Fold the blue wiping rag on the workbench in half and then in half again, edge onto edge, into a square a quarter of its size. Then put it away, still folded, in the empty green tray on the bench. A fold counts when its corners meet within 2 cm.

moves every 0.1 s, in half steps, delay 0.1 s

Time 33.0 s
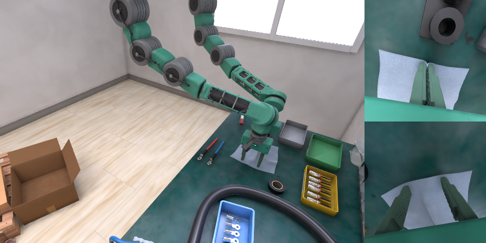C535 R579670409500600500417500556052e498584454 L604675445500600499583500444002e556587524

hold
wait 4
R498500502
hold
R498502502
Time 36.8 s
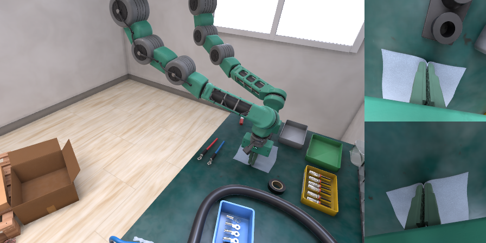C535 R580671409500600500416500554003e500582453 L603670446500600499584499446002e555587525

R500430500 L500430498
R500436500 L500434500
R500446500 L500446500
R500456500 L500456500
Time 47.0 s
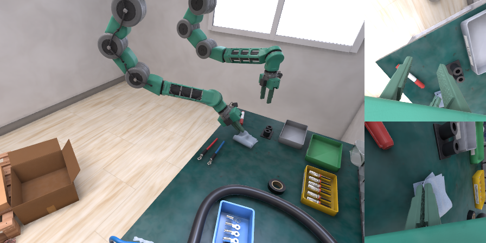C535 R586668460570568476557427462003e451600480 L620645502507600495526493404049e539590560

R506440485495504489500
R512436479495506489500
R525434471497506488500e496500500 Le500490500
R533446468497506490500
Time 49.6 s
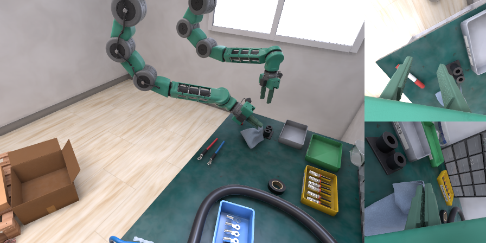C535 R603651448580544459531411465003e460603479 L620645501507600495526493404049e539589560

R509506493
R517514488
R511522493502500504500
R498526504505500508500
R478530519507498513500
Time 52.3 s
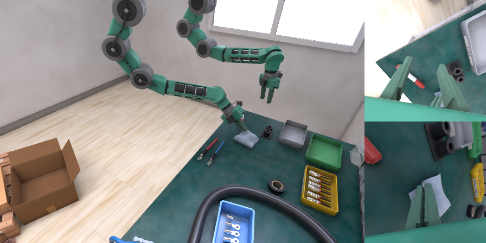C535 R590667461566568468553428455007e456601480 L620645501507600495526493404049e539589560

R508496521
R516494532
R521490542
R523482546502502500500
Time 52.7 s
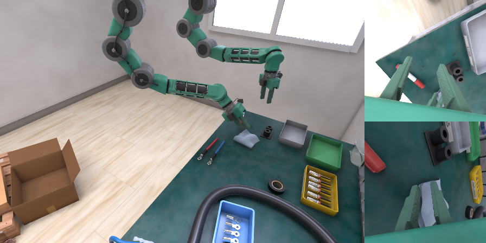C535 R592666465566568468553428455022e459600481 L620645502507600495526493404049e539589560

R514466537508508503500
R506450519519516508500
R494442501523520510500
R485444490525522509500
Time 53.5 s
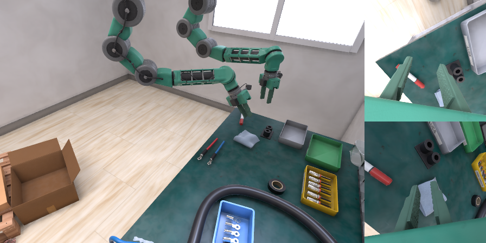C535 R588648465551582474545449427022e461596480 L620645501507600495526493404049e539589560

R468482463519518508500
R475490473515514506500
R486496485
hold
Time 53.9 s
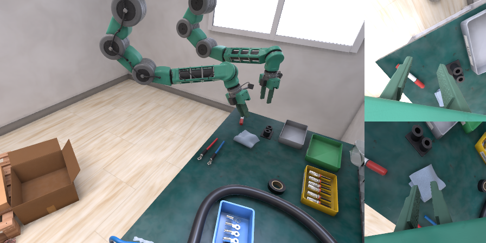C535 R583646460546586478540459418022e460595479 L620645501507600495526493404049e539589560

hold
hold
B500499498
B501498490
B502497479
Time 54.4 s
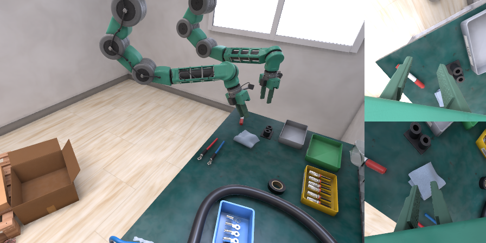C535 R582646459545586478539459418022e459595479 L620645501507600495526493404049e539589559

B503495467
B504494456
B504492446
B504490438
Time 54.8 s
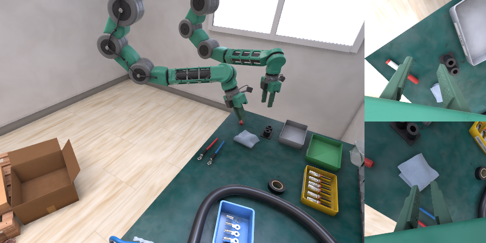C535 R575646448543586474531459414022e454595481 L617645485507600494516493402049e543589551

B504488430
B504488425
B505487420
B506487416
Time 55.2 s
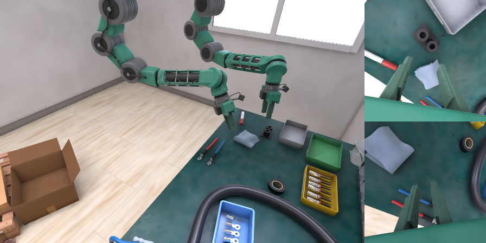C535 R553646425536586465510459409022e443595484 L602645452505600493493494400049e545588534

B507487416
B507487416
B507487418
R500500500 B506488422
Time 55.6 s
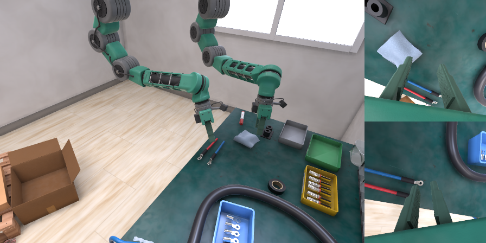C535 R529645408528586458491459409022e433595490 L583645425504600492472494404049e544588515

B506489427
B506490434
B505492442
B504493452
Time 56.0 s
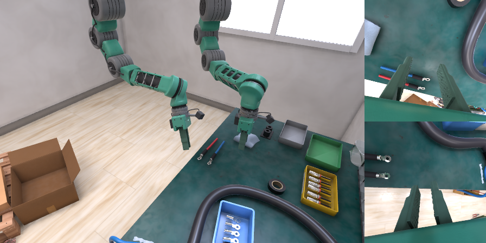C535 R504645398519586453473459413022e427595497 L560645403502600492454494412049e540588500

B503494462
B503496473
B502498485
hold
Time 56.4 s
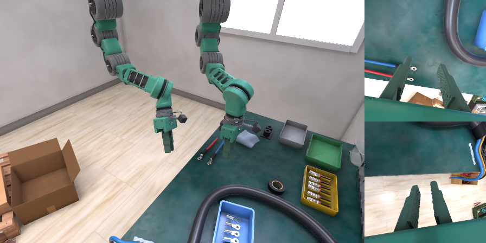C535 R490646394514586452464459416022e424595500 L546645394501600491445493417049e537588493

hold
hold
hold
hold
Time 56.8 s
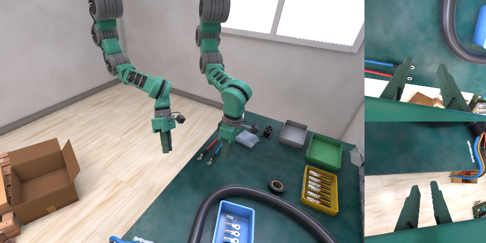C535 R490646394514586452464459416022e424595500 L546645394501600491445493417049e537589493

L514500521502502500512
L529502543504504500500
L546504569504506500500
L555506580506508497500
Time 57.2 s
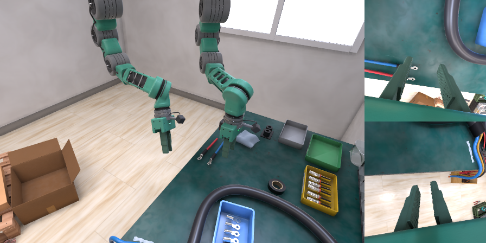C535 R490645394514586452464459416022e424595500 L550645399501600493443495418050e537588499

L560508588506510497500
L558512586508510497500
L558518588508510499500e484504552
L560522588508508499500
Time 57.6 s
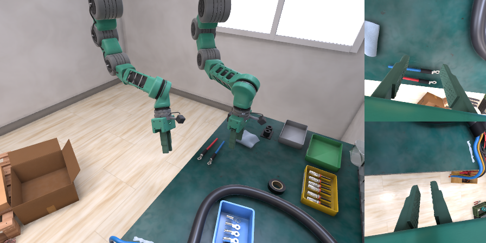C535 R490646394514587452464459416022e424595500 L561647416502600496438498421061e534588511

L560528586506508499500
L558532584506510497500
L555544582508510497500
L551546577508508497500
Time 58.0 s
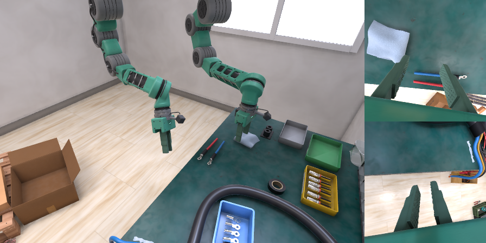C535 R490645394514586452464459416022e424596500 L573652433502600500433502426061e529588519

L541544562506506497500
L529534543504506498500
L516520520
L507508507
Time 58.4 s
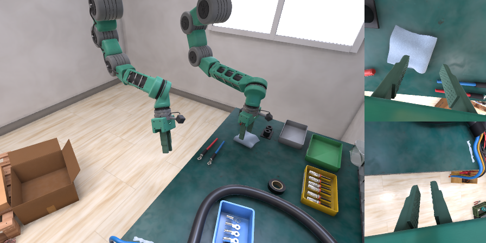C535 R490646394514586452464459416022e424596500 L581661445503600504430505429061e526588521

hold
hold
Re500498500 L496522486500512500500e507518493
L493542475500522500500
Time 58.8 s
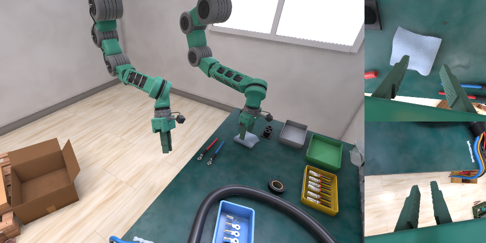C535 R490645394514586452464459416022e424596500 L581662444504600503428505430061e526589520

L494550479500520500500
L497540490
L498532500500502500500
L498522502
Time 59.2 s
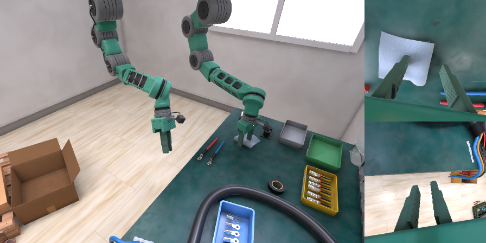C535 R490645394514586452464459416022e424595500 L580671441504600503422505437061e528593519

L496512504
L495508507
L496508504
L498510502
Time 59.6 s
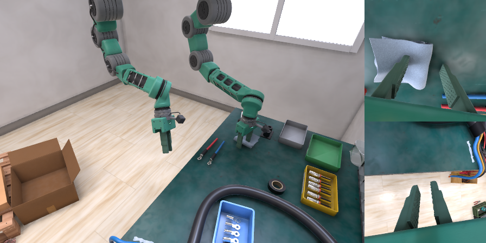C535 R490646394514586452464459416022e424595500 L580672442505600503422506437061e528593519

hold
L496508502
Le500516500
Le500518500
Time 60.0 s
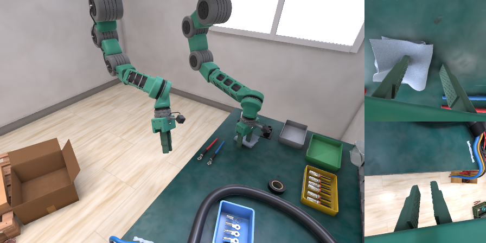C535 R490646394514586452464459416022e424595500 L580672442505600503422506437061e528593519

hold
hold
hold
L500512504500500502493
L503516508500500502483
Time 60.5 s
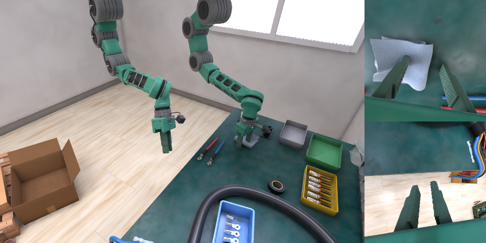C535 R490646394514586452464459416022e424595500 L580672442505600504422506437061e528595519

L507518511502500500500
L509520513502500498473
L509520513502500498500
L509520513504500498476
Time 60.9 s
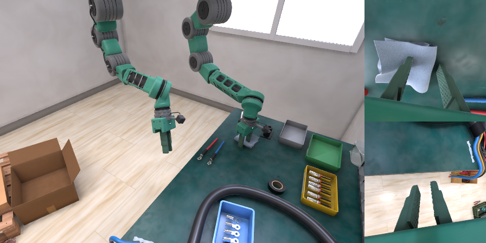C535 R490646394514586452464459416022e424595500 L582673443507600504423508437040e527595519

L507518513504502498500
L505516510504502498490
L505516511504500498490
L505516513504500498490
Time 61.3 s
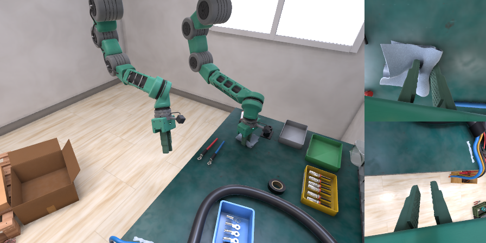C535 R490645394514586452464459416022e424595500 L584674445510599507423512437016e528595519

L505516513502500500491
L504516514502500502492
L504516514502500502493
L504516514502500500493
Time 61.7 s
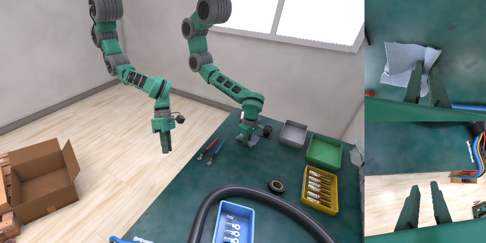C535 R490645394514586451464459416022e424595500 L585674445510599507423512437013e527595519

hold
hold
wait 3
L500510514
L500504514
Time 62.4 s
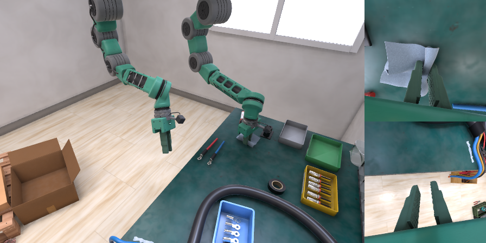C535 R490645394514586451464459416022e424595500 L585674445511599507423513437013e527595519

L501500512502500502500
L501498508
L501492506
L500486504
